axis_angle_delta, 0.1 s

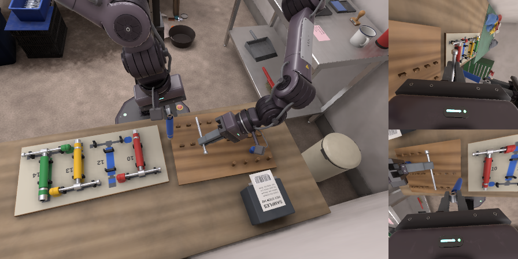R 439 13 1022, 0 24 -97, 0 -97 -24, 17. L 506 104 947, -1 -79 -61, -1 -61 79, 7. Base. Camera 754 -50 1522, -44 21 -87, 23 97 11

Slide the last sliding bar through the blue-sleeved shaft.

right position: 0.0 0.0 0.1; gripper: 0.0
left position: 2.0 -2.0 2.7; rotation: -1.00 0.01 0.04 15.6; gripper: 0.0
base: 0.0 0.0 0.0
